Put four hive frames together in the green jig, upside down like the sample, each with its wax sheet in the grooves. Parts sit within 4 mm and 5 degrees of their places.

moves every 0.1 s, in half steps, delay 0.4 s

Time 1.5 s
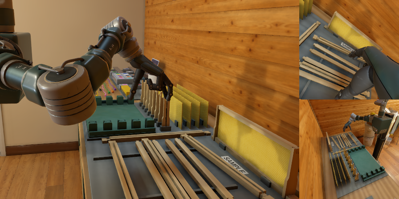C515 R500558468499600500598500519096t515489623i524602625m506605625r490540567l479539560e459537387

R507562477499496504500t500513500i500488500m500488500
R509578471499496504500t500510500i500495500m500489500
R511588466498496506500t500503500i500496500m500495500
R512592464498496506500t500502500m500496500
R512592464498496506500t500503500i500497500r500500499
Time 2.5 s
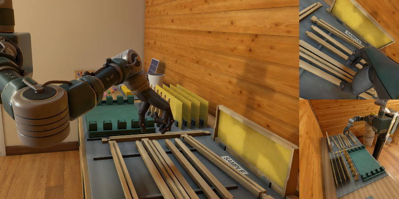C515 R504584457493600499597508523042t515518624i523575625m506575625r490540566l479539560e448546377

R497518501500500500500
hold
hold
hold
hold
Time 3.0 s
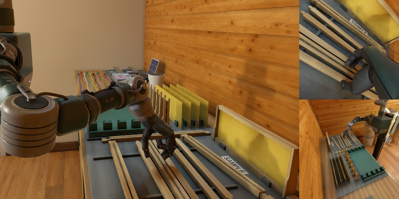C515 R506600451490599497596511526039t515520624i523574625m506574625r490540566l479539560e444549375

hold
R497498503
hold
R497498503
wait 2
R497514503
R497528503
R497528503
R497518501
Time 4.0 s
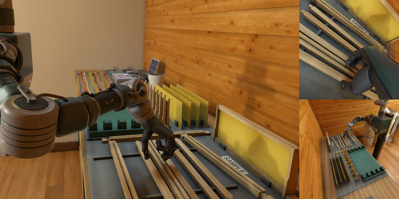C515 R506601451490599497596510526039t515520624i523574625m506574625r490540566l479539560e444549375

hold
R496506501
R488504498i501502501
R480504496m501502501
R471504493
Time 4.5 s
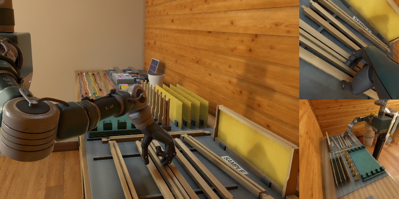C515 R506605451490599498596510526038t515520624i523573625m506574625r490540566l479539560e443551375

R465506491
R461506492m500498501
R463506492
R467506492m500496500
R471506493i500499499
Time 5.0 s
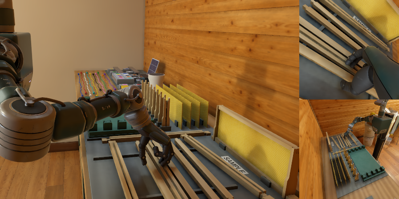C515 R503605451491600498596509526041t515520624i524575626m507577625r490540566l479539560e441550373

Rm499495499
Ri500499499
R501506503m499495500
R509506505
R517504505
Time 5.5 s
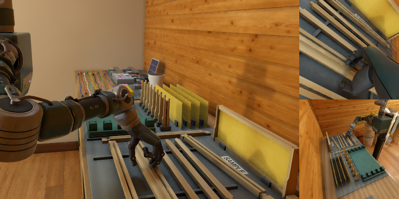C515 R496605449491600498596509526041t515520624i524575626m507577626r490540566l479539560e437549370

R523504507i500503501
R525504508i500505502m500502501
R519504506i500506502m500504501
R511504504i500508502m501506501
R504504501i501509501m501507501
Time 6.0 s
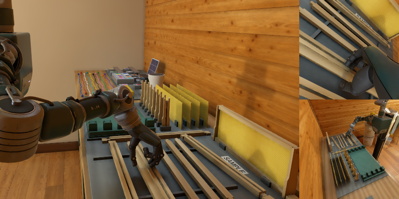C515 R497606449490600498596510526035t515520624i524570624m506570625r490540566l479539560e438550371

R500498500i501510501m501507501e501492498
R500488500i501510501m500507501e503488499
R499476502i501508501m500505501
R497468503m500501500
R495476503i500497500m500498500
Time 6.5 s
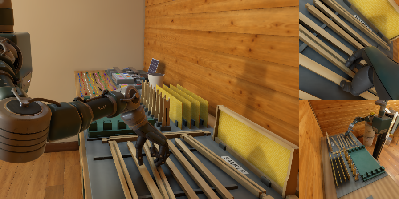C515 R501605450490600498596510526036t515520624i523570625m506571625r490540566l479539560e441551373

Ri499495499
Ri499495499m500498500
R497498501
R497496501t500496500i500503500m500503500
R497488501t500494500i500505500m500505500
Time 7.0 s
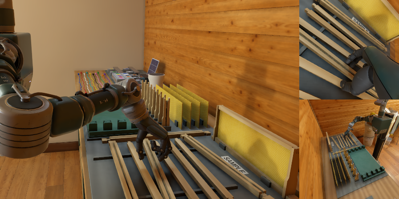C515 R502600450490599497596510526043t515520624i524580626m507577625r490540566l479539560e441548373

R497476501
R497454501
R497434501
R497412501
R497400501
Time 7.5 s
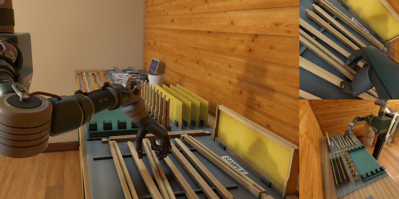C515 R501599450490599498596510526046t515517624i523578625m507578626r490540566l479539560e441548373

R497394501
R497394503e517464507
R497406503
R497422503
R497446501
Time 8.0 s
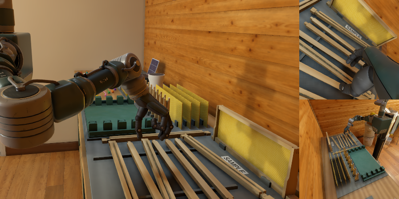C515 R502581450490599497596510526051t515514624i523580625m507580626r490540566l479539560e443543373

R497466501
R497484503
hold
hold
hold
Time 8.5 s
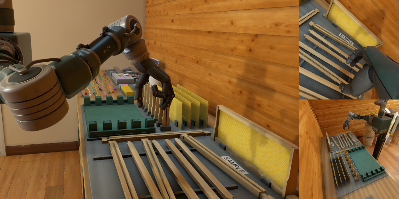C515 R502558450490599497596510525051t515514624i523580625m507580626r490540566l479539560e447535375

B500504504
B500514514
B500529530
B500543545
B499554556
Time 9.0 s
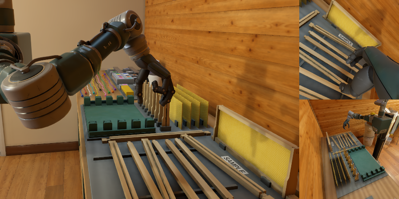C515 R502556450490599497596510526051t515514624i523580625m507580626r490540566l479539560e448535376

B498559561
B498560562
B498555558
B498547550
B499536538
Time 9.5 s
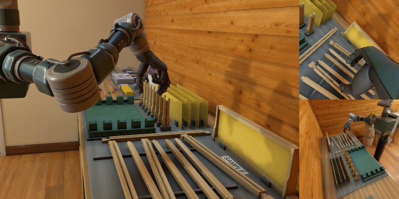C515 R500557489490599496591510539051t515514624i523580625m507580626r490540566l479539560e457535403

B500522523
R501500496
hold
hold
hold
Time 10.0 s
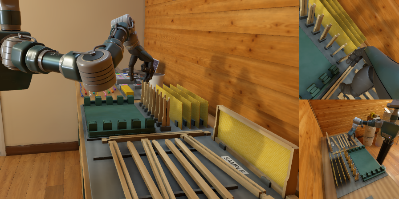C515 R489556538492599494583510555051t515514624i523580625m507580626r490540566l479539560e462535447

hold
hold
hold
hold
hold
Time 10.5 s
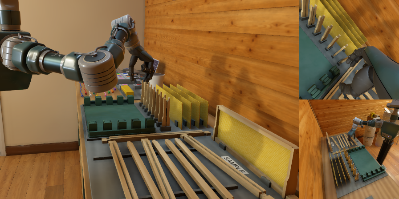C515 R490557537491599494582510556051t515514624i523580625m507580626r490540566l479539560e463535450

hold
hold
hold
R498502499497496501500
R499504497494488504500
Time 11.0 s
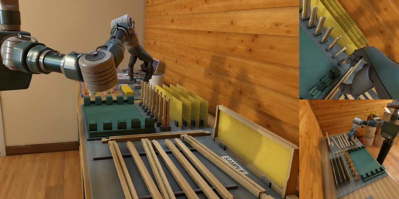C515 R489557538492599494582510556051t515514624i523580625m507580626r490540566l479539560e463535450

R499508496491482508500e500492500
R502512494489476509500e500486500
R503512490486470510500e499486496
R504512489487464513500e501484498
R509512486489458513500e501484498
R511508485493454515500e501484498
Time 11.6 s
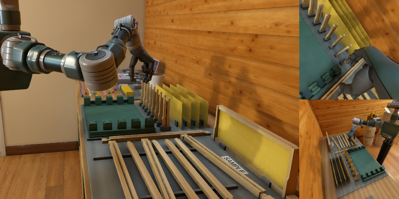C515 R490558537488599488576516563051t515514624i523580625m507580626r490540566l479539560e463534451

R513506485498452514500
R518504485502452513500
R520502483505452512500
R524496485510452509500
R528492486515456505500
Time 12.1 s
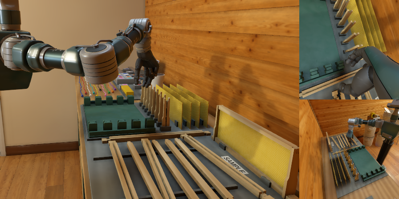C515 R492561533484595474546531583051t515514624i523580625m507580626r490540566l479539560e463530451

R530490486520460502500
R532488485521462498500
R532486485522466497500
R531484487521472494500
R529484488520478492500
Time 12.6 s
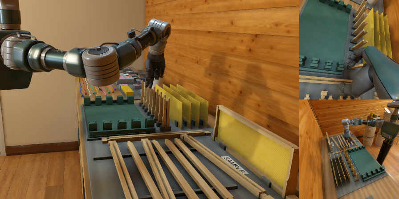C515 R500561529487596476505525597051t515514624i523580625m507580626r490540566l479539560e464532453

R526486491518482491500
R520486492515486492500
R514490494511492493500
R508492496508496496500
hold
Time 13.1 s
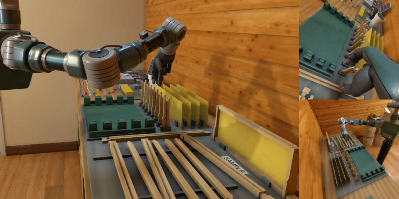C515 R509557526496600493479506598051t515514624i523580625m507580626r490540566l479539560e464533453

hold
hold
hold
hold
R496500499
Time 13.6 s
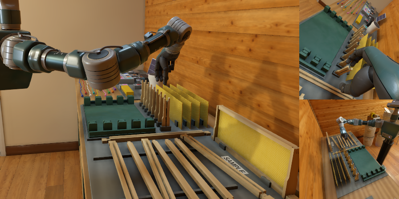C515 R513555525499600500474499596051t515514624i523580625m507580626r490540566l479539560e464534453

R496502499
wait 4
R495498503
R496496505499498497500e500490500
R496496507e501478498
R495494509500498500500e499474496
R494496506500498500500
